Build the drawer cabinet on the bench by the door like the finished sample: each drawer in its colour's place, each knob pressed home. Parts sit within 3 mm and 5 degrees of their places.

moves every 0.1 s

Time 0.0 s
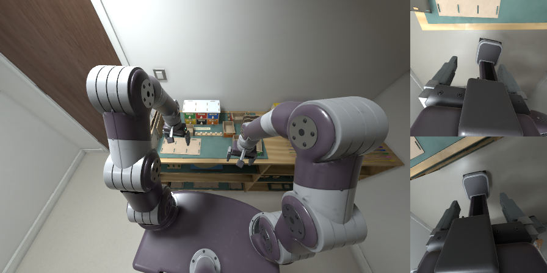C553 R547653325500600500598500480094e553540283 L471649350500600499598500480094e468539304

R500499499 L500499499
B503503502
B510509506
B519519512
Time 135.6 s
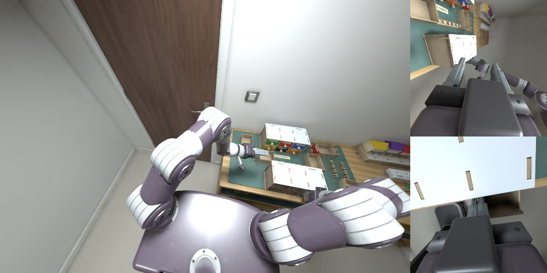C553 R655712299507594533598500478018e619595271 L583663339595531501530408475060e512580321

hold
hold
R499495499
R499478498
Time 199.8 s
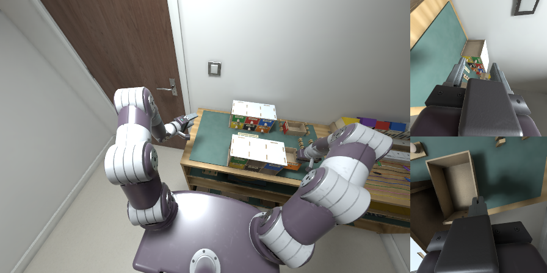C553 R642685335514598515596490475002e603572297 L489647390562531572539408506060e457564324

R484495446498504500500
R483495447499504499500
R483495447500504499500
R483495447500504499500
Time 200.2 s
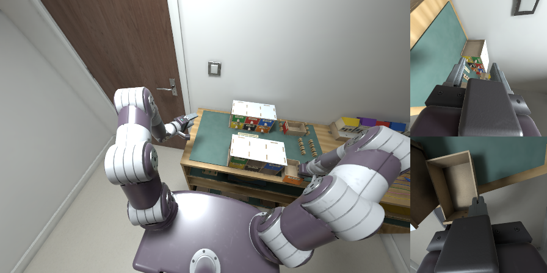C553 R636683314517598513595488470002e601564287 L489647390562531572539408506060e457564325

R482494446500504498500e489486470 Le500500501
R481493448499503497500
R477492454499501497500
R474492464500499497500
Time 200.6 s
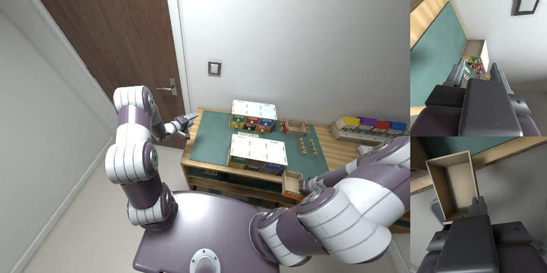C553 R627679294521597513593484466002e596557275 L489646390562531572539408506060e457563325

R475493482503497499500
R476493500506495502500e494491495
R475493511507494505500
R473492514508494506500
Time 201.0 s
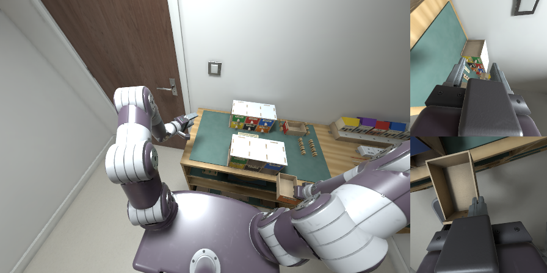C553 R617677291519596520595488471002e592553272 L490647390562531572539408506060e457563325

R472491515509493506500
R473489515509493506500
R476490513507494506500
R485494507504496504500
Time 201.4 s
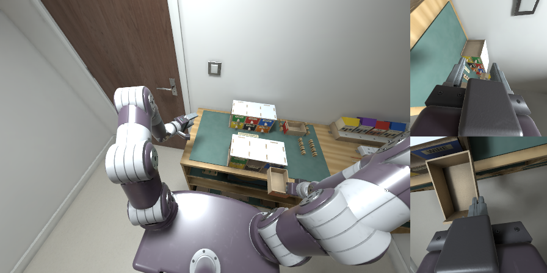C553 R606673298508594532598499479002e593549274 L490647390562531572539408506060e457563325

hold
R499499500
hold
R500503500
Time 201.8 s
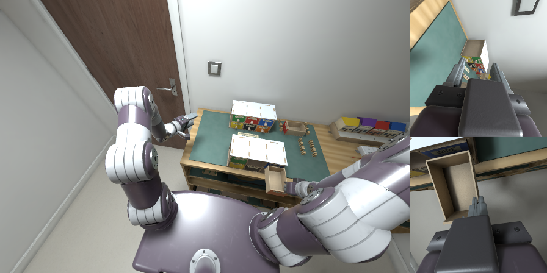C553 R604672298506594534598500480002e593549274 L489647390562531572539408506060e457563325

R499519501
R499535503
R499543504
R499540504
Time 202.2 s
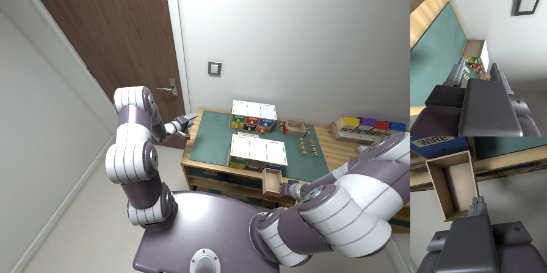C553 R605685300506594533598500480002e600561280 L490647390562531572539408506060e457563325

R499523501e506525507 Le500500501
R498507499
hold
hold
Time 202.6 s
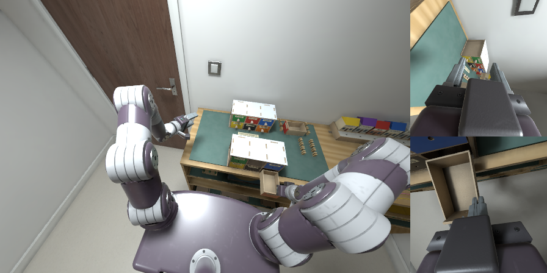C553 R604691300507594533598500480002e601567282 L489646390562531572539408506060e457563325

R501499503
R502499507
R502499508
R501499506
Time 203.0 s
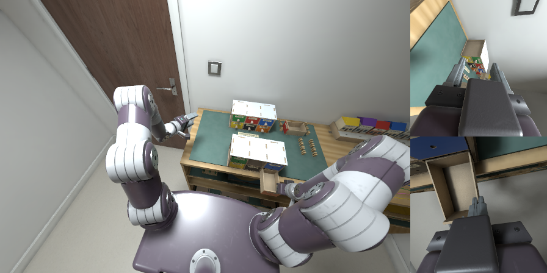C553 R605691303507594533598500480002e600567283 L489646390562531572539408506060e457563325

R500499503
hold
hold
R502499512
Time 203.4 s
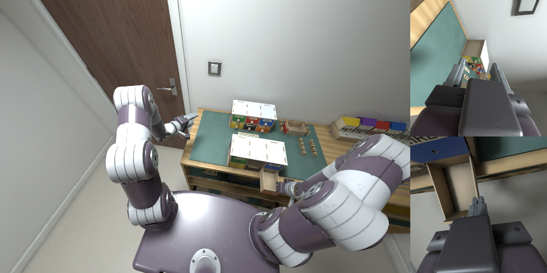C553 R605691304507594533598500480002e600567284 L489646390562531572539408506060e457563325

R504500524
R505501530
R506501529
R505501528
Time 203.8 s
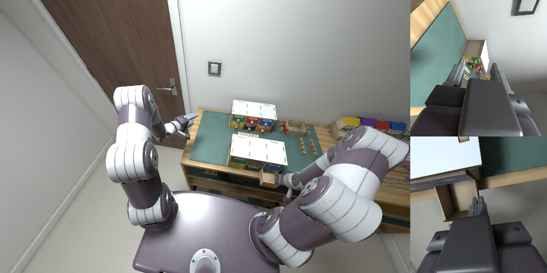C553 R607692315507594533598500480002e598568291 L490646390562532572539408506060e457563325

R505502525
R503501516
R501500506501500500516
hold
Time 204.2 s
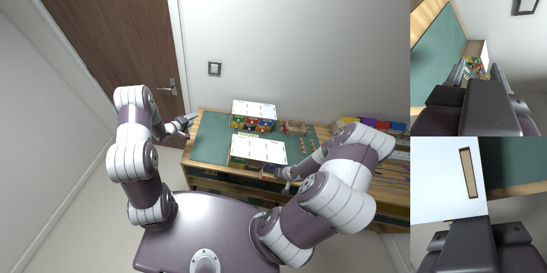C553 R609692322507594533598500480004e597569295 L489646390562531572539408506060e457563325

hold
hold
R500496499
R500478498
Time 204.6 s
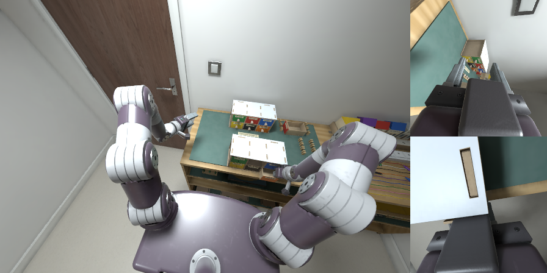C553 R609691322506594534598500480018e597569295 L489646390562531572539408506060e457563325

R498463495
R486471484503500499500
R474488473506500499500
R468498468508500499500
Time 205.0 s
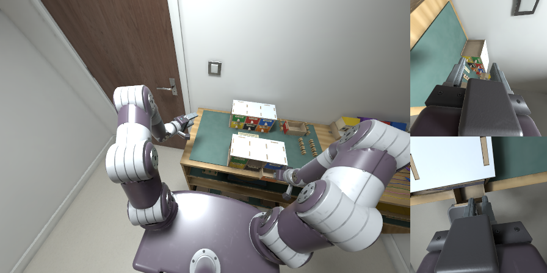C553 R602682315508592539598500480018e592559288 L490646390562531572539408506060e457563325

R470501469508500500500
R481510480505500500500
R493521492
R499526499
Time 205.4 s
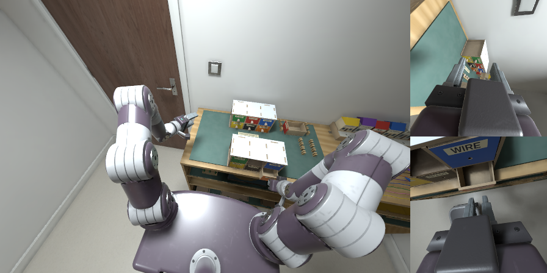C553 R596687309509589544598501480018e594565286 L490646390562531572539408506060e457563326

R500525500
R499515499
hold
hold
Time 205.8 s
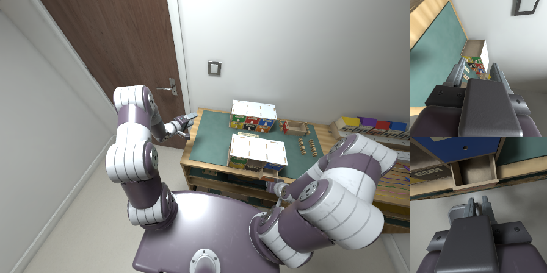C553 R595693308508589544598501480018e596572288 L489646390562531572539408506060e457563325

hold
R502499510
R504499520
R504499523
